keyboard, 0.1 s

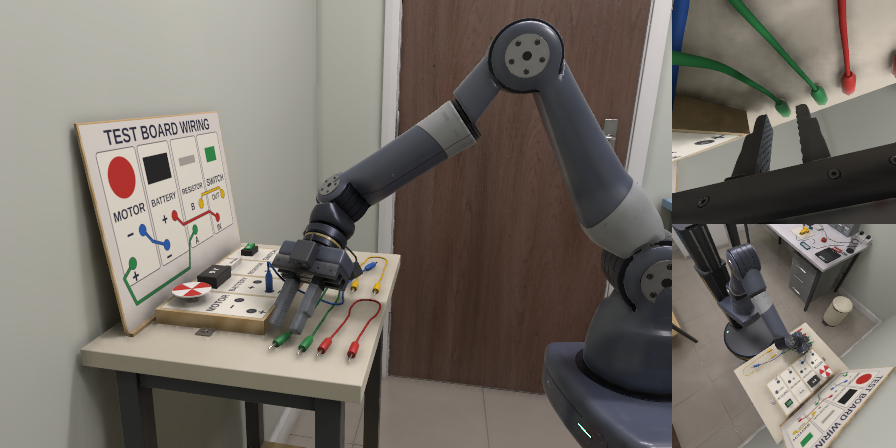R -67 323 659, -36 67 -65, 87 -1 -49, 25. Base. Camera 349, 0 26 97, 100 -1 0

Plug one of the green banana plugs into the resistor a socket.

> a1 f3 s2
